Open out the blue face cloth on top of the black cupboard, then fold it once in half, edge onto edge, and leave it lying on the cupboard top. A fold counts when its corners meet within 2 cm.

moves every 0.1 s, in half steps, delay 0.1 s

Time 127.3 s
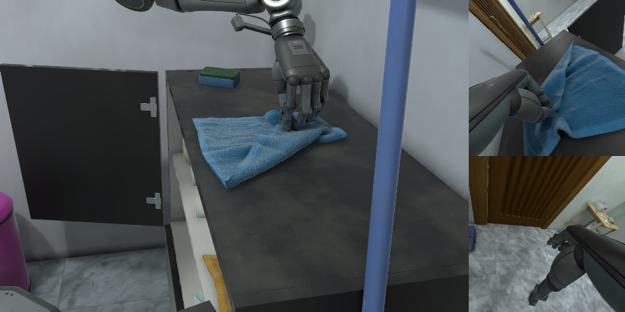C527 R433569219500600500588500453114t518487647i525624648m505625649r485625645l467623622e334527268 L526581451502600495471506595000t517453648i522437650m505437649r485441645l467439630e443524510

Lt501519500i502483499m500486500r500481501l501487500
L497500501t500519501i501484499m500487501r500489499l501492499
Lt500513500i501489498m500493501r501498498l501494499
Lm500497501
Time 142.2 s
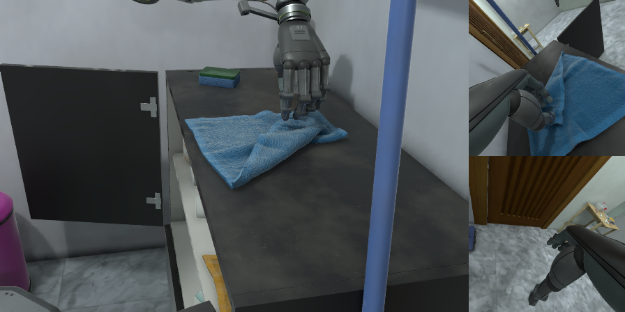C527 R433569219500600500588500453114t518487647i525624648m505625649r485625645l467623622e334527268 L525574452501600495490505599023t517465648i526424650m504424650r485426644l467423630e447520511

L494502504499542502500i499501499
L494502506499542502500
L494500506499544502500t500499501
L494500506500544500500
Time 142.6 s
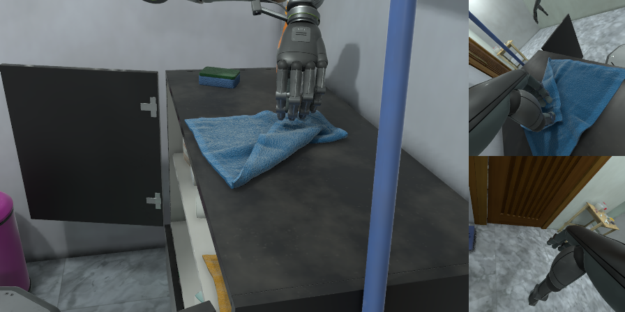C527 R433569219500600500588500453114t518487647i525624648m505625649r485625645l467623622e334527268 L524575453499600494516506599022t518464647i525425649m504425649r485424644l467422630e453519506

L494500504500542500500
L495508502500536500500
L495520502500528500500
L497528501500516500500
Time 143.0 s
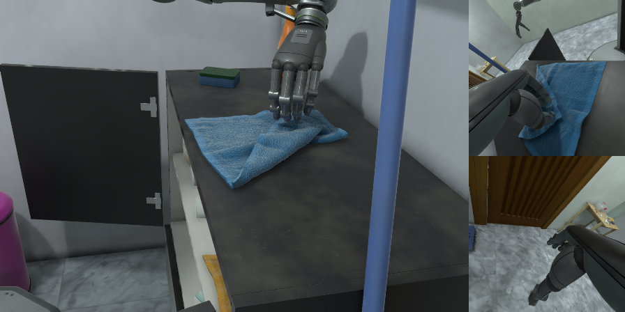C527 R433569219500600500588500453114t518487647i525624648m505625649r485625645l467623622e334527268 L524576454498600494539506592021t518463648i525425649m505425649r485424644l467422630e459517500

L497530503502508501500
L497522501
hold
hold
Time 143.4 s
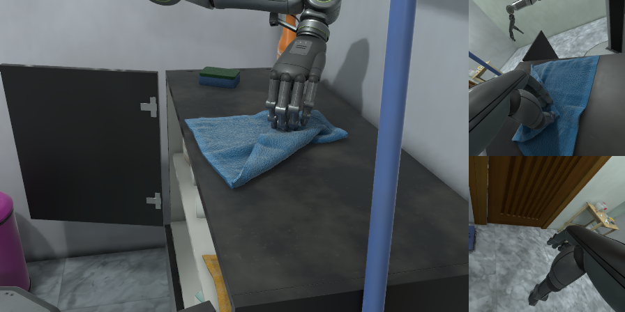C527 R433569219500600500588500453114t518487647i525624648m505625649r485625645l467623622e334527268 L524581454497600495544506589021t517463648i525425649m505425649r485424644l467422630e461518495

hold
hold
Lt501501499
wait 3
Lt500498500i500501500m500501500r500503500l500503500
Lt500493499i500504499m500502499r500506500l500505500
Lt501487497i500507498m500504499
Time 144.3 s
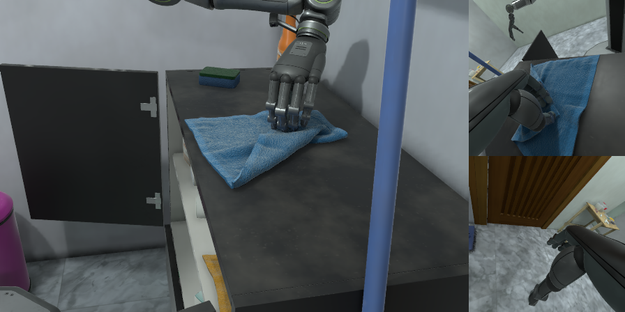C527 R433569219500600500588500453114t518487647i525624648m505625649r485625645l467623622e334527268 L523581454497600495544506590020t518463647i525425649m505425649r485426644l467424630e461518495

Lt502479493i499511497m501506498l500503500
Lt503476491i499513496m501508498r500502500l500502500
L500490500m500506498r500502500l500502500
L501480498t502483493i500512496m500505499r500503500l500503500
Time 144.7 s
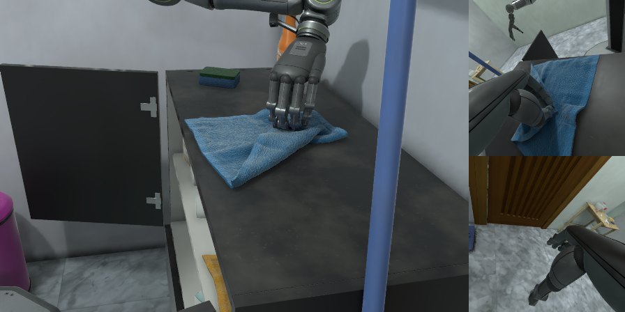C527 R433569219500600500588500453114t518487647i525624648m505625649r485625645l467623622e334527268 L523581454497600495544506590000t519449644i525431648m505432647r485431644l467428630e461518495

L502462494t502482492i500513495m500505498r500503500l500503500
L502452494i499514495
L502460494t502481492i499515495m500505499r500502500l500502500
hold
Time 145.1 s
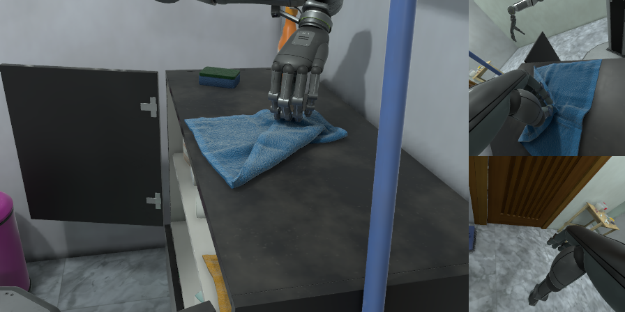C527 R433569219500600500588500453114t518487647i525624648m505625649r485625645l467623622e334527268 L524575453497600495544506590000t519449644i525431648m505434647r485434644l467431630e461517496

Lr500502500l500502500
Lt501480491i498516494m500505498r500502500l501502500
L497498501
L498496499
L505492493500494500500t502479491i499517494m501505498r500501500l500501500
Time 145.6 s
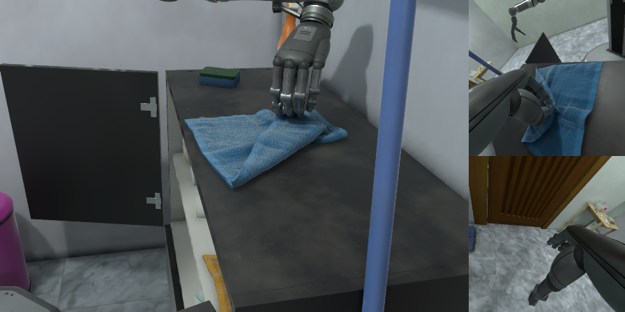C527 R433569219500600500588500453114t518487647i525624648m505625649r485625645l467623622e334527268 L524573453497600495544506590000t519449645i524431649m504435647r485436644l468434630e461516497

L512484483500486500500
L525474471501476498500
L536466460501468498500t502478490i500518494m500506498r500501500l500501500
L545468450501462498500
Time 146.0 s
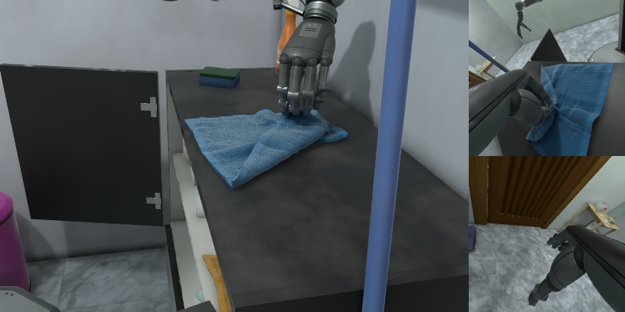C527 R433569219500600500588500453114t518487647i525624648m505625649r485625645l467623622e334527268 L527571450498600495535505593000t519448645i524431649m505435648r485437644l467435630e462516496

L550476443500460500500r500501500l500501500
L552492438500458500500t502477490i498518493m501506497r500501500l500501500
L555504435501458498500r500501500l500501500
L556512433501456498500r500501500l500501500
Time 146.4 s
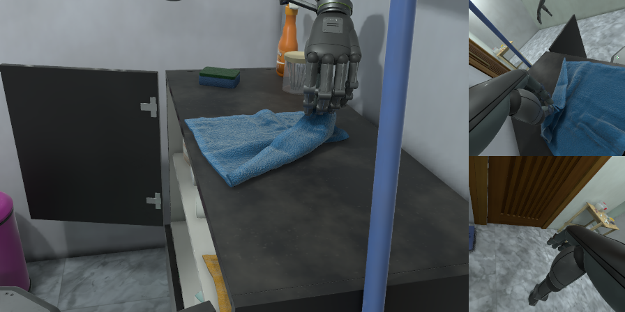C527 R433569219500600500588500453114t518487647i525624648m505625649r485625645l467623622e334527268 L535567441498600495515505599000t520448646i526432650m505437648r485438644l467436630e465515492

L558512433501456498500m500507497r500501500l500501500
L558512433501458498500t502477489
L558514433501458498500i498519493
L555514435501460496500
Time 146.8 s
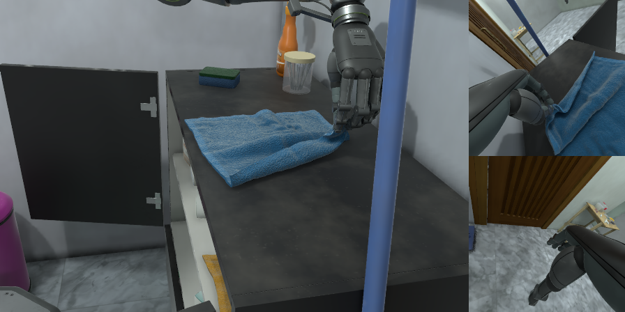C527 R433569219500600500588500453114t518487647i525624648m505625649r485625645l467623622e334527268 L547570428499600496486504599000t519448646i526432650m504437648r485440644l467437630e468516483

L551512440501462496500r500501500
L540508453501470496500t502476489l500501500
L529506466501478498500i497519492
L515504482501486498500
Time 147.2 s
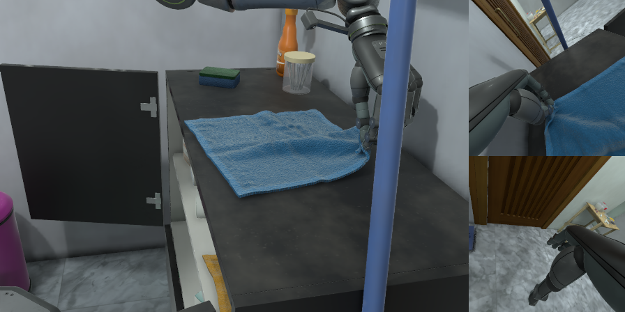C527 R433569219500600500588500453114t518487647i525624648m505625649r485625645l467623622e334527268 L556572418501600497465504594000t519448646i526432650m504437648r485440644l467438630e470516472

hold
Li499520492
hold
hold
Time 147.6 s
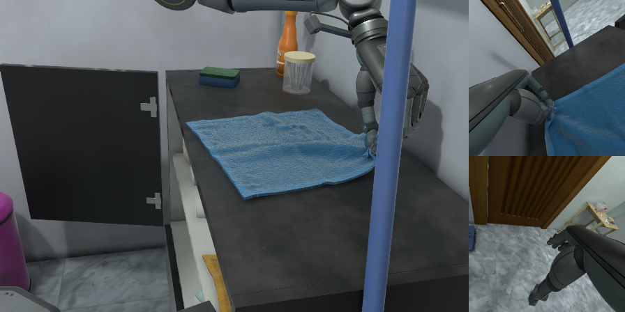C527 R433569219500600500588500453114t518487647i525624648m505625649r485625645l467623622e334527268 L558573416502600497461504592000t518448646i525432650m504437648r485440644l467438630e470516470

Lm501507497
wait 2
L504510495500496500500
L512524491498492499500
L515532486498490499500
L515532486499490497500
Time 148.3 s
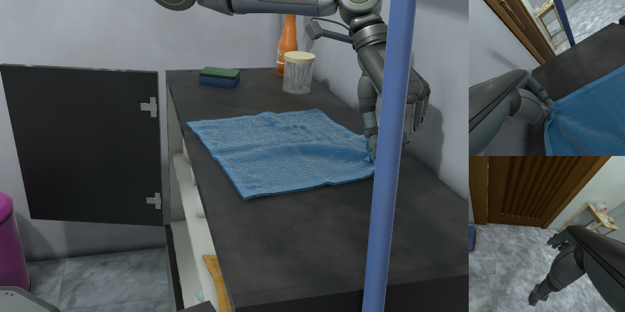C527 R433569219500600500588500453114t518487647i525624648m505625649r485625645l467623622e334527268 L559576415502600496458504591000t518448646i525432650m504437648r485440644l467438630e471516468

L508520490
L502508494
hold
hold
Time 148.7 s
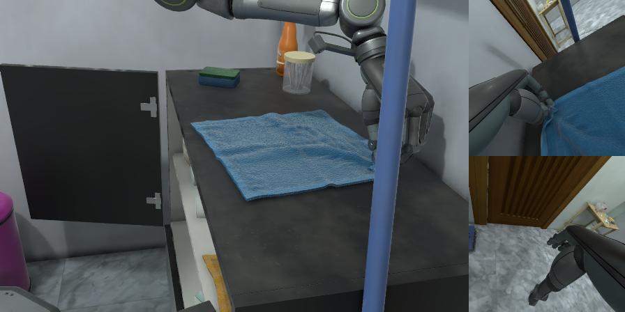C527 R433569219500600500588500453114t518487647i525624648m505625649r485625645l467623622e334527268 L561579413503600496455505589000t518448646i525432650m504437648r485440644l467438630e471515465

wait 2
Lt502485493i499514494m501503498r500497500l500497500
Lt500501499i500503497m501495500r500491500l498491500
Lt500512502i500496499m501491501r500488500l500491500
Lt500515502i500496499m500491501l502493500
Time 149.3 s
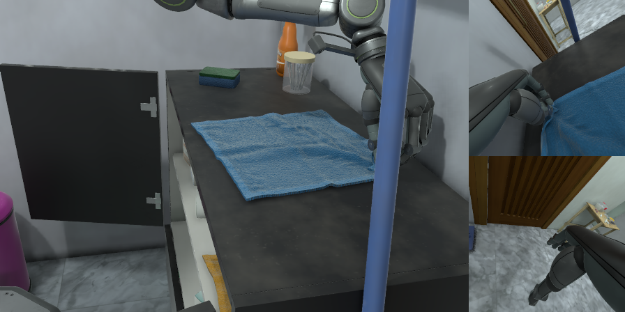C527 R433569219500600500588500453114t518487647i525624648m505625649r485625645l467623622e334527268 L561579413503600496455505589000t518449645i525431649m505434648r485435644l466433630e471515465

Lt500514503i500495501m500493501r500494500l501493500
Lt500505501m500498500
Li500500501
L500498500i500501500
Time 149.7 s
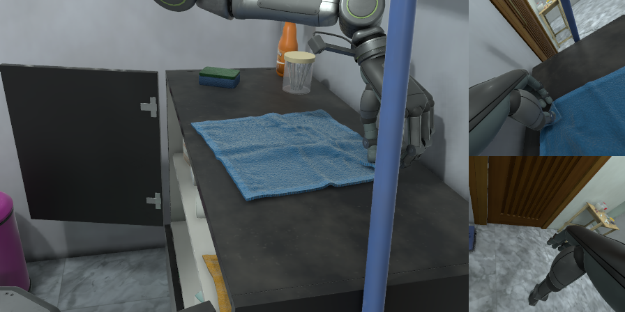C527 R433569219500600500588500453114t518487647i525624648m505625649r485625645l467623622e334527268 L561579413503600496455505589019t518463648i525426649m505426649r485427644l467425630e471515465

L511498493
L522498486t500501500i500499499m500499500r500498500l500499500
L530492481t500504500i500495500m500495500r500495500l500495500
L530480481
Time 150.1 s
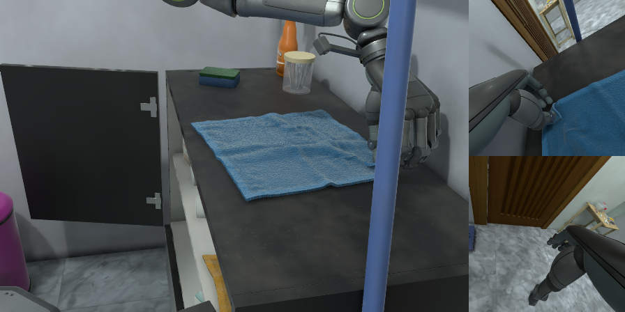C527 R433569219500600500588500453114t518487647i525624648m505625649r485625645l467623622e334527268 L564580412503600496455505589019t518463648i525427649m505426649r485425644l467423630e473513463

L517456487500500500500
L498434499
L473430516500502500500
L453440530500504500500
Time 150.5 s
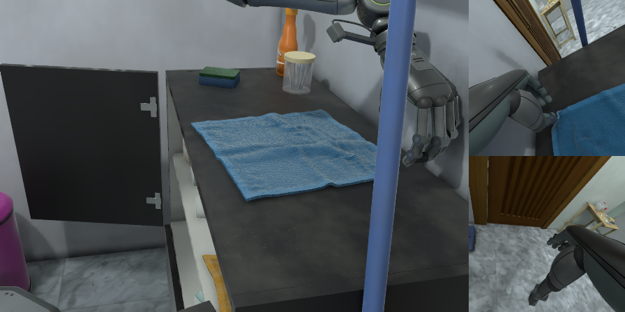C527 R433570219500600500588500453114t518487647i525624648m505625649r485625645l467623622e334527268 L566572410503600496455505589026t518466648i525422649m505422649r485422644l467419630e477508460

L446460532
L452478528497504501500
L469492517
L482498509
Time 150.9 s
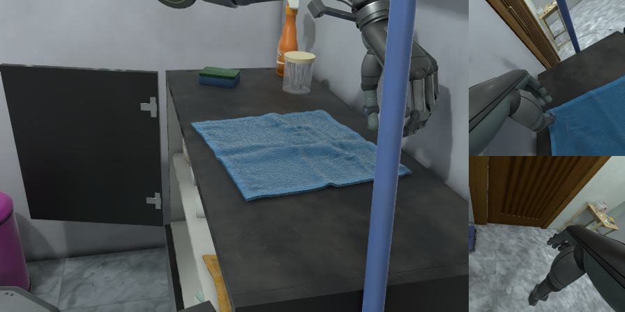C527 R433569219500600500588500453114t518487647i525624648m505625649r485625645l467623622e334527268 L559565414503600496457505590026t518466648i525422649m505422649r485422644l467419630e471515471

hold
hold
L497498501
L495498502
L482498509
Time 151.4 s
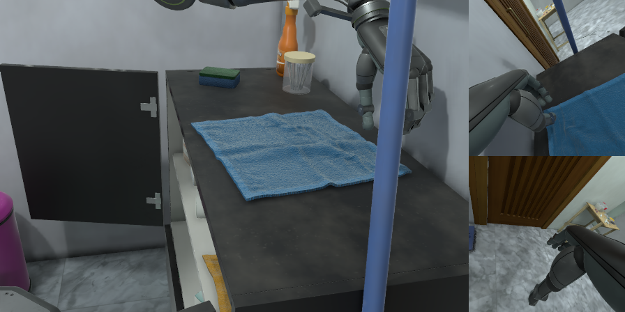C527 R433569219500600500588500453114t518487647i525624648m505625649r485625645l467623622e334527268 L557565415502600495458505590026t518466648i525422649m505422649r485422644l467419630e470516473

L466498518500502500500
L440500532
L417500543500504500500
L399502551500504500500
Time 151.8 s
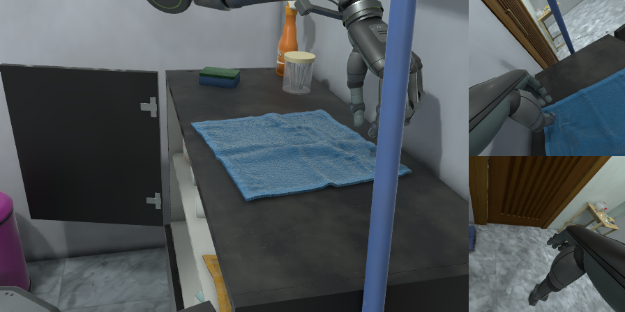C527 R433569219500600500588500453114t518487647i525624648m505625649r485625645l467623622e334527268 L553565417502600495458505591026t518466648i525422649m505422649r485422644l467419630e466519477

L390502554500504500500
L387502555499504502500
L384502557499504502500
L384502557499506502500
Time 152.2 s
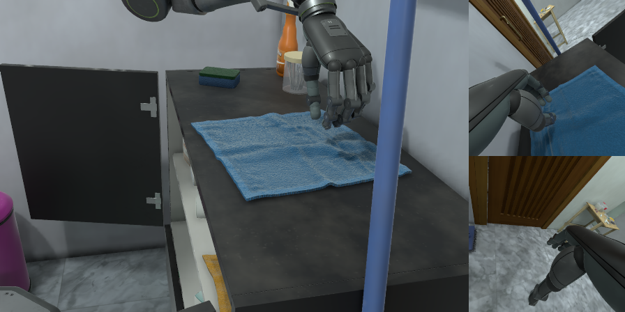C527 R433569219500600500588500453114t518487647i525624648m505625649r485625645l467623622e334527268 L537566425503600496460505591026t518466648i525422649m505422649r485422644l467419630e453526493

L384502557
L384502557499504502500
L384504557499504502500
L386508557499504502500
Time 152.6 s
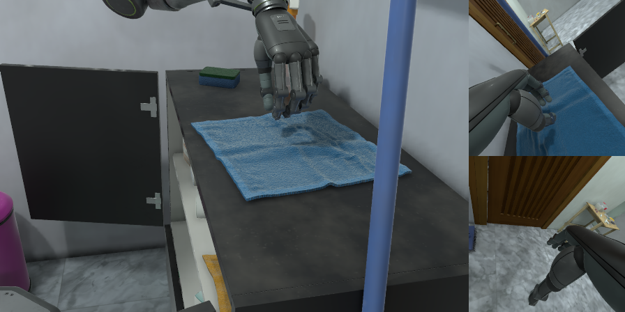C527 R433569219500600500588500453114t518487647i525624648m505625649r485625645l467623622e334527268 L515566436503600495462505593026t518466648i525422649m505422649r485422644l467419630e438528510

L387516555499504502500
L395524552
L403532546
L421530538
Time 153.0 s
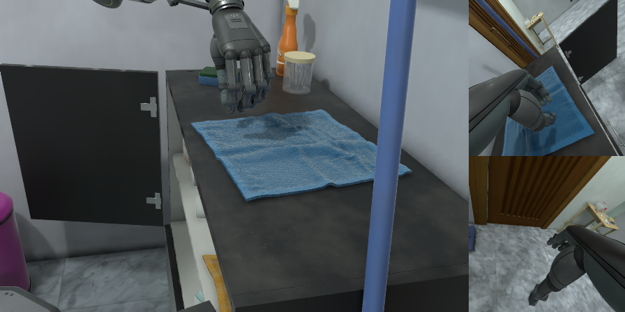C527 R433569219500600500588500453114t518487647i525624648m505625649r485625645l467623622e335527268 L495569446503600495464505593026t518466648i525422649m505422649r485422644l467419630e422525526

L441524528
L464512517
hold
L495500502
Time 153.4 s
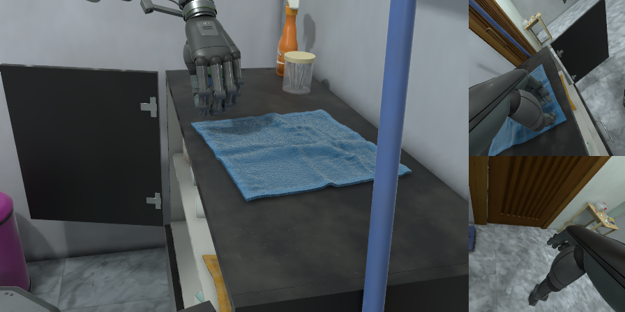C527 R433569219500600500588500453114t518487647i525624648m505625649r485625645l467623622e335527268 L484574451503600495464505593026t518466648i525422649m505422649r485422644l467419630e411524532

hold
hold
L500512500
L502524501499498502500
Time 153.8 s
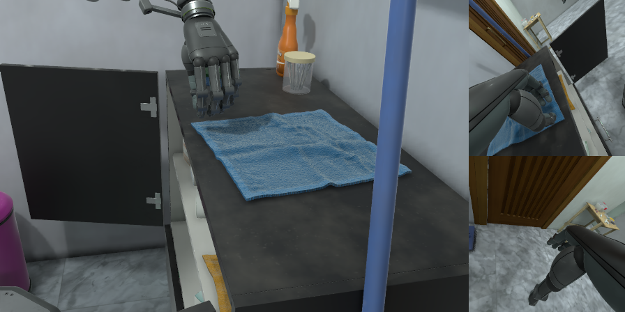C527 R433569219500600500588500453114t518487647i525624648m505625649r485625645l467623622e335527268 L483574451502600495464505593026t518466648i525422649m505422649r485422644l467419630e411523532

L502534501
L501532503
L499528502500498500500
L497524501
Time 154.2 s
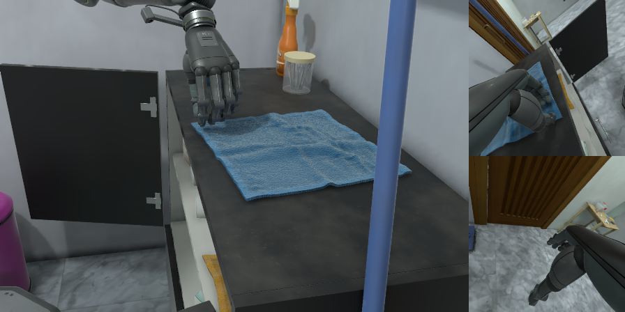C527 R433569219500600500588500453114t518487647i525624648m505625649r485625645l467623622e335527268 L484579451501600495464505593026t518466648i525422649m505422649r485422644l467419630e409526530

L498516499
hold
hold
hold
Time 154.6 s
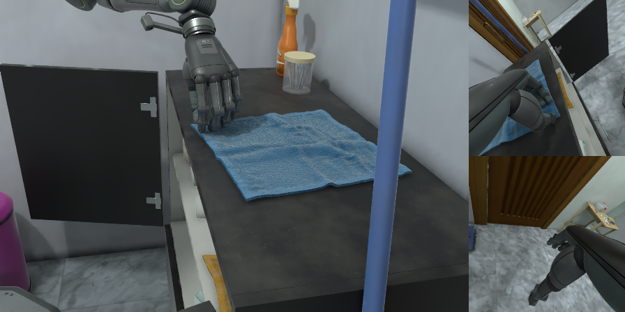C527 R433569219500600500588500453114t518487647i525624648m505625649r485625645l467623622e335527268 L484582451501600495463505593026t518466648i525422649m505422649r485422644l467419630e408528528

hold
Lt500496500i500504500m500503500r500503500l500504500
Lt500495500i500506500m500505500r500504500l500505500
Lt500495500i500506500r500504500l500506500
Lt500495500i500506500m500505500r500504500l500506500
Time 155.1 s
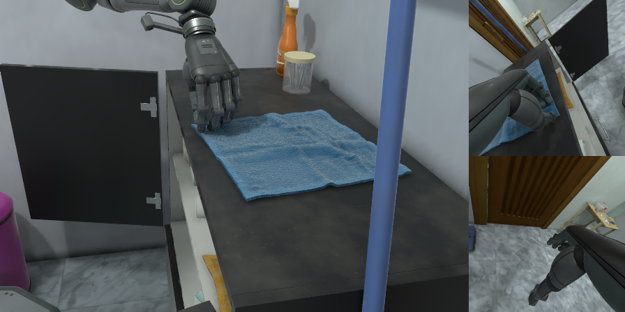C527 R433569219500600500588500453114t518487647i525624648m505625649r485625645l467623622e335527268 L484582451501600495463505593021t518464648i525426650m505424649r485424644l467422630e408528528

Lt500496500i500506500m500505500r500504500l500506500
Lt500496500i500507499m500505500r500504500l501506500
Lt500496500i500507499m500505500r500505500l501506500
Lt500495500i500507500m500505500r500505500l500506500
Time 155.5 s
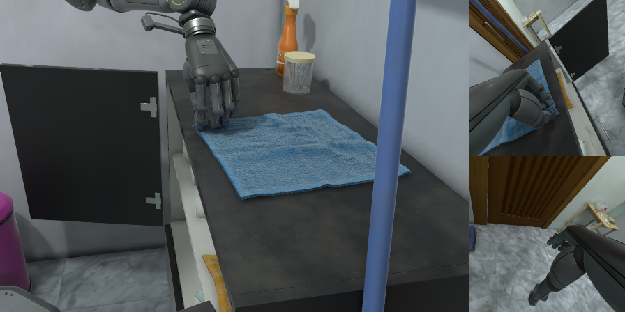C527 R433569219500600500588500453114t518487647i525624648m505625649r485625645l467623622e335527268 L484582451501600495463505593009t518459648i525433650m505431649r485430644l467431630e408528528

Lt500494500m500505500r500505500l500505500
Lt500499499i500508498m500505500r500505500l500506500
Li500508498m500505500r500505500l500505500
Li499506498m500506499r500505500
